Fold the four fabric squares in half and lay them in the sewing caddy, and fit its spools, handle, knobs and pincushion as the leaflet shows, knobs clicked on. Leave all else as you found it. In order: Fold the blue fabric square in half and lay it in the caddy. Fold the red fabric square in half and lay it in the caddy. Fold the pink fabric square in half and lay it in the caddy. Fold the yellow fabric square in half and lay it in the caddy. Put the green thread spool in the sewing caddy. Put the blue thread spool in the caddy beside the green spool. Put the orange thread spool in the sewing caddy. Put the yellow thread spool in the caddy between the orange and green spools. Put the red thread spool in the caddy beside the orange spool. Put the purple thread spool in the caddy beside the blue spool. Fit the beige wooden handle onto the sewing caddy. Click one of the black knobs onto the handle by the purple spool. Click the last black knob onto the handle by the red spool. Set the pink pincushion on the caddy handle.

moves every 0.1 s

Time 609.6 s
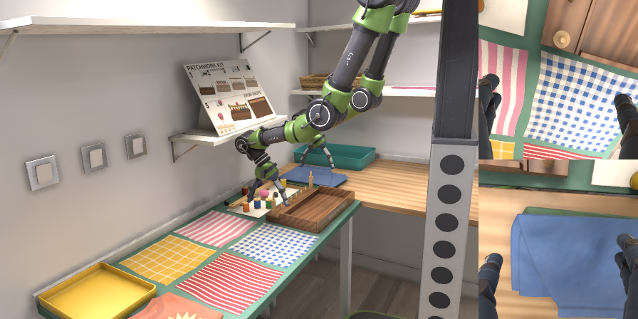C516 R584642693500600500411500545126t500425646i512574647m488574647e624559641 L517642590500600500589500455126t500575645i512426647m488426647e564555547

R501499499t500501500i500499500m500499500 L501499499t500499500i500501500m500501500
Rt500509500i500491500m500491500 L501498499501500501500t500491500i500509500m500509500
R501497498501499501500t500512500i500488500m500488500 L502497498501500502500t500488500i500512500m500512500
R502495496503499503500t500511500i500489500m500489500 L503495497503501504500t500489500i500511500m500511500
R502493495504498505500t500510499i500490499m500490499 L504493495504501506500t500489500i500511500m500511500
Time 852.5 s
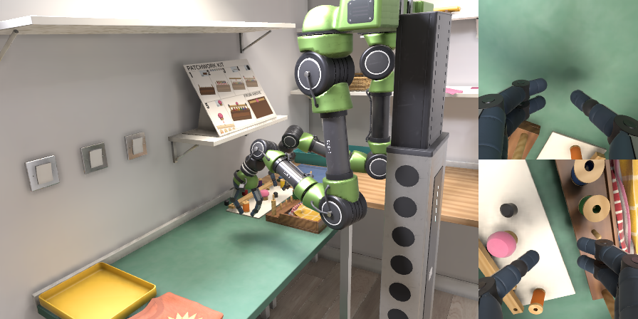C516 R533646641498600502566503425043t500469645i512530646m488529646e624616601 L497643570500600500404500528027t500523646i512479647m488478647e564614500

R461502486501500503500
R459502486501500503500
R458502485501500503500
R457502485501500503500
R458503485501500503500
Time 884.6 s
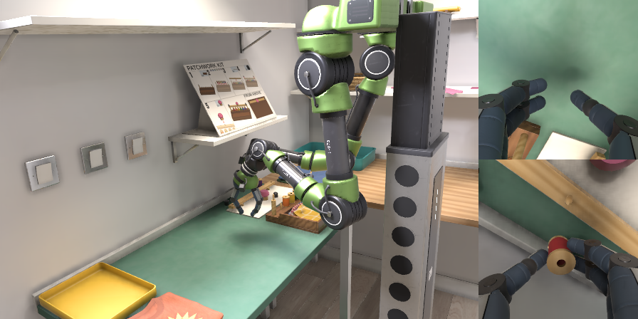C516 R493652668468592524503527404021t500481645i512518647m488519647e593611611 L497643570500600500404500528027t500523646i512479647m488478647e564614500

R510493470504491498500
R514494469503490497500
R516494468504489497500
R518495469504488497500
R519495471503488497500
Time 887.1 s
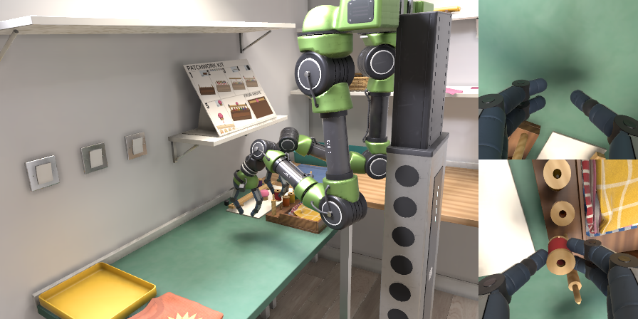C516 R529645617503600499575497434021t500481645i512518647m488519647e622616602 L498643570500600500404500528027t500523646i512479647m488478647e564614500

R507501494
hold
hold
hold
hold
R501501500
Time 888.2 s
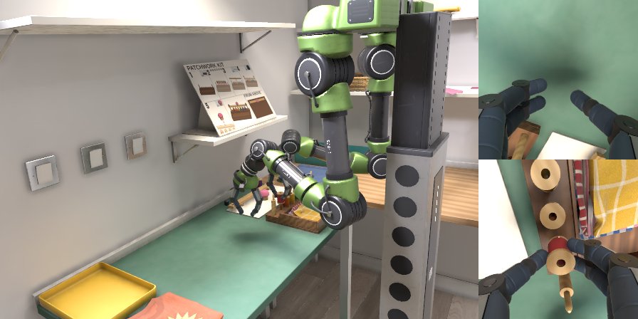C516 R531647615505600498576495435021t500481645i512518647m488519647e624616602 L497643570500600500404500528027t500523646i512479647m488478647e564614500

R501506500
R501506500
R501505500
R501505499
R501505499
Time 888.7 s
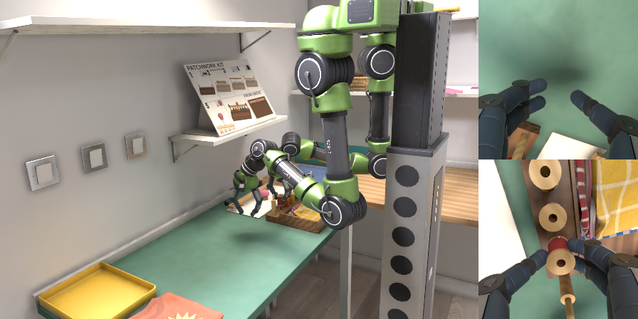C516 R531649615505600498576495435021t500481645i512518647m488519647e625616602 L497643570500600500404500528027t500523646i512479647m488478647e564614500

R501506499
R501506500
R501506500
R501505500
R501505500
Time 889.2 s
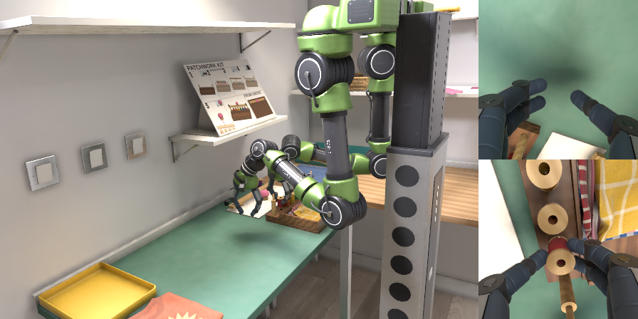C516 R531652615505600498576495435021t500481645i512518647m488519647e626616602 L497643570500600500404500528027t500523646i512479647m488478647e564614500

R501505500
R501505499
R501505499
R501506499
R501506500
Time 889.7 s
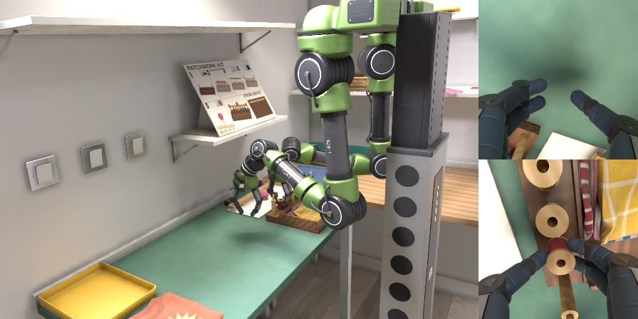C516 R531654615505600498576495435021t500481645i512518647m488519647e626616602 L497643570500600500404500528027t500523646i512479647m488478647e564614500

R501506500
hold
R501499500t500510497i500492497m500491497
hold
hold
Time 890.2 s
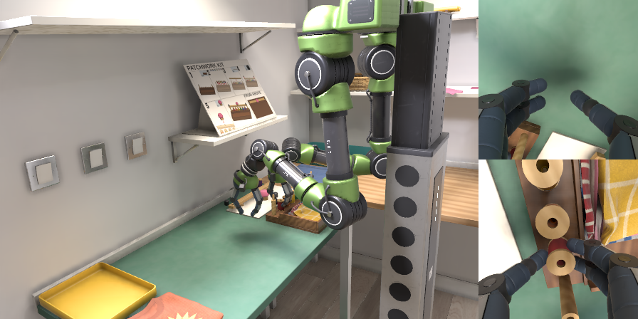C516 R531655615505600498576495435020t500481645i512518646m488519646e627616602 L497643570500600500404500528027t500523646i512479647m488478647e564614500

hold
hold
hold
Rt500507498i500495498m500494498
Rt500502500i500499500m500499500
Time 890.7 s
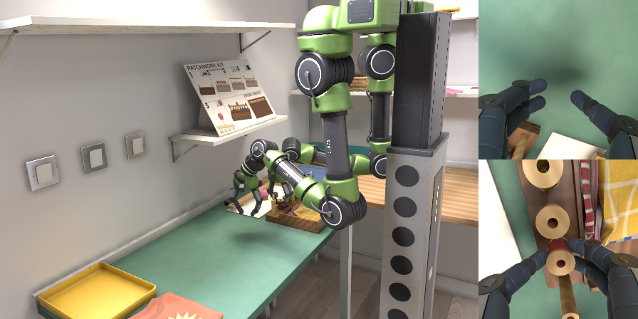C516 R531655615505600498576495435020t500481645i512518646m488519646e627616602 L497643570500600500404500528027t500523646i512479647m488478647e564614500

Rt500499500i500501500m500501500
Rt500498500i500502500m500502500
Rt500496500i500503500m500503500
Rt500494500i500506500m500505500
Rt500491500i500509500m500509500
Ri500508500m500507500
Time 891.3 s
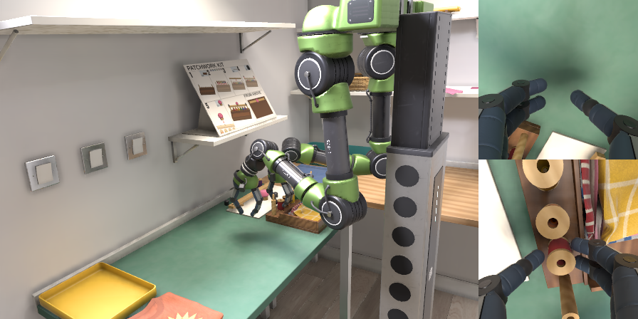C516 R531655615505600498576495435031t500475646i512523647m488524647e627616602 L497643570500600500404500528027t500523646i512479647m488478647e564614500

hold
hold
hold
hold
R501496499
R501491499
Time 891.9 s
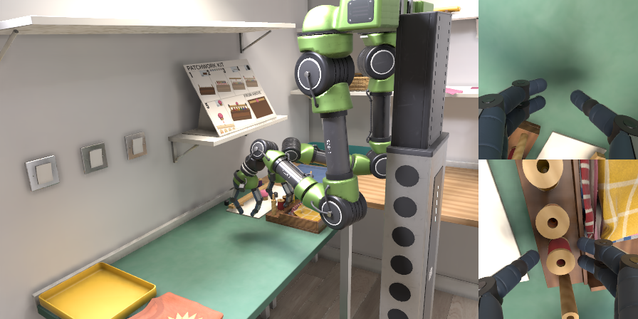C516 R531654615505600498576495435043t500469645i512530647m488530647e627616602 L497643570500600500404500528027t500523646i512479647m488478647e564614500

R501483499
R501477500499500501500
R500476500
R500480502499501501500
R498487508501503502500
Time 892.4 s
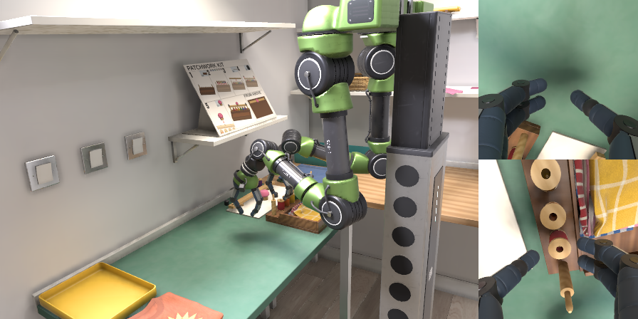C516 R531647615504600497575495434043t500469645i512530647m488530647e625616602 L497643570500600500404500528027t500523646i512479647m488478647e564614500

R496493516503505503500
R493497526504507505500
R491498533505509507500
R491499537505510508500
R492499539506511508500
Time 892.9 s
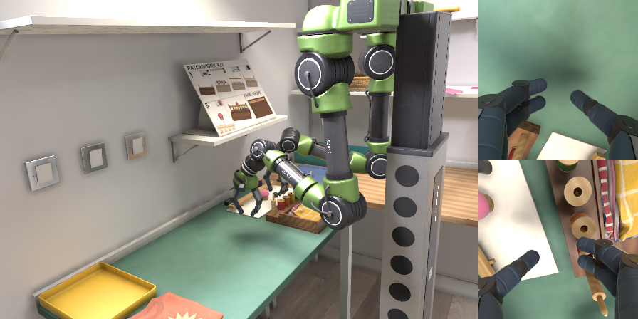C516 R528645627496600502568505427043t500469645i512530647m488530647e624616601 L497643570500600500404500528027t500523646i512479647m488478647e564614500

R494500538506511508500
R496500536505511508500
R499500534505511509500
R501500533505511509500
R502501533505512510500
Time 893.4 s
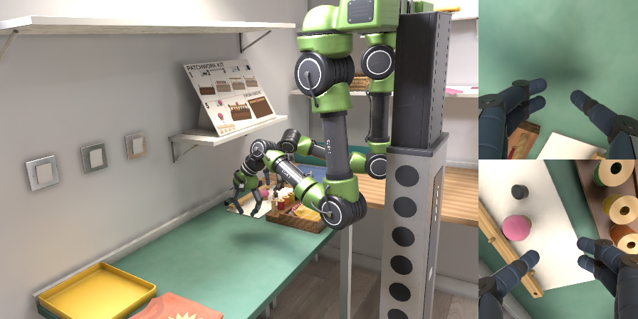C516 R526646642485598511554517418043t500469645i512530647m488530647e625616601 L497643570500600500404500528027t500523646i512479647m488478647e564614500

R503501533505512510500
R504502534504512510500
R505502534504512510500
R505502534503512510500
R504502534503512509500
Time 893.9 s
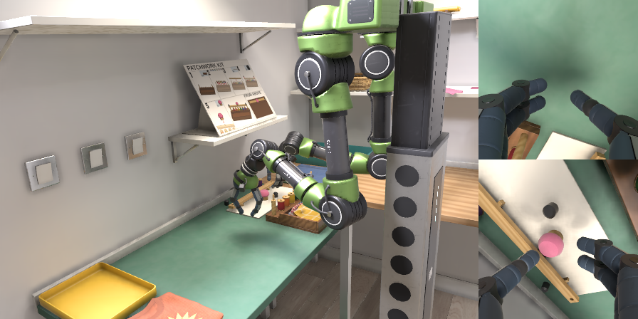C516 R527647656474595519536527411043t500469645i512530647m488530647e627616599 L497643570500600500404500528027t500523646i512479647m488478647e564614500

R504502534502512509500
R503502533501512508500
R501502533500511508500
R500502533500511506500
R498502532499510505500
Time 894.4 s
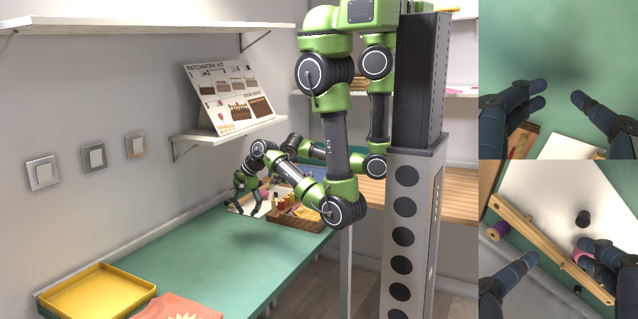C516 R527647668468592523520531407043t500469645i512530647m488530647e624616600 L497643570500600500404500528027t500523646i512479647m488478647e564614500

R496503532498510504500
R493502532497510503500
R492503533497510502500
R490503533497510502500
R489503533497509502500
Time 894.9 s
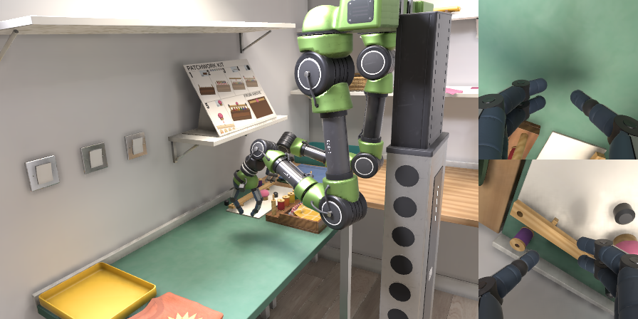C516 R524649683468591524504527404043t500469645i512530647m488530647e615616605 L497643570500600500404500528027t500523646i512479647m488478647e564614500

R488504533497509502500
R488504532497508502500
R488505531497508501500
R487506529497507501500
R487508527496506499500
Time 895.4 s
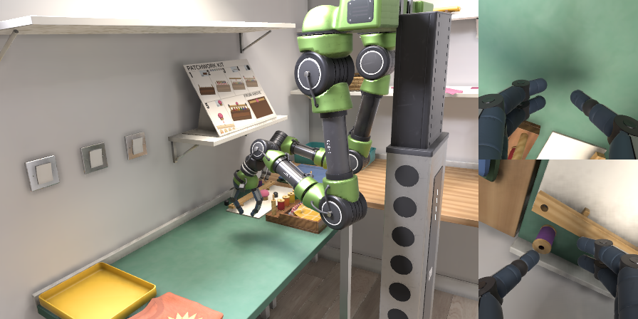C516 R519652696469592523493522403043t500469645i512530647m488530647e605614613 L498643570500600500404499528027t500523646i512479647m488478647e564614500

R487509526493504496500
R488512524489503491500
R489514521486502487500
R491515514485502485500
R495515507486501484500
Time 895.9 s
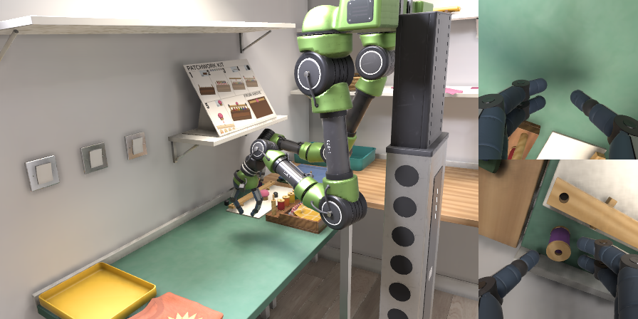C516 R514658705483598509491507401043t500469645i512530647m488530647e591608626 L497643570500600500404500528027t500523646i512479647m488478647e564614500

R498513503488501485500
R500511500490500487500
R500508500493500490500
R500505499495500493500
R500503499497500496500
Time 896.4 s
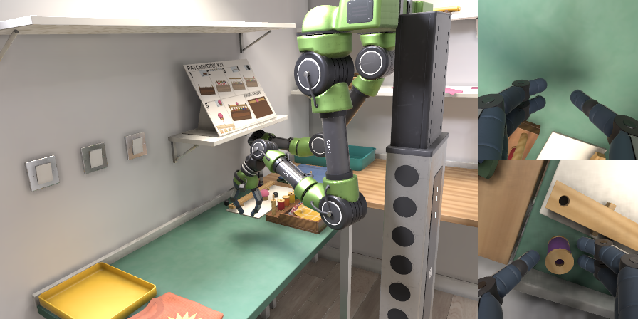C516 R514662705499600497491497400043t500469645i512530647m488530647e581601634 L498643570500600500404499528027t500523646i512479647m488478647e565614500

hold
hold
R501499500
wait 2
Rt500505500i500495500m500495500
hold
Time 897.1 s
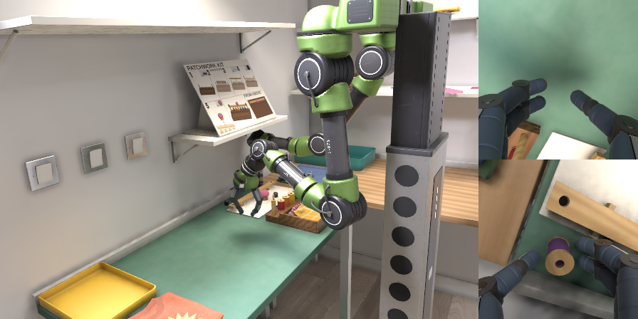C516 R514662705500600496491496400039t500471645i512528647m488528647e580600635 L498643570500600500404500528027t500523646i512479647m488478647e564614500

Rt500505500i500495500m500495500
Rt500505500i500495500m500495500
Rt500505500i500495500m500495500
Rt500505500i500495500m500495500
Rt500505500i500495500m500495500
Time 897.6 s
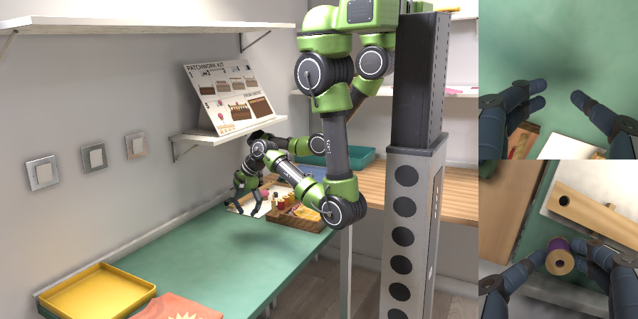C516 R514662705500600496491496400025t500479645i512520647m488521647e580600635 L498643570500600500404500528027t500523646i512479647m488478647e564614500

Rt500505500i500495500m500495500
Rt500499500i500495500m500499500
Rt500499500i500495500
Rt500504499i500498499m500496499
Rt500511497i500496498m500493498
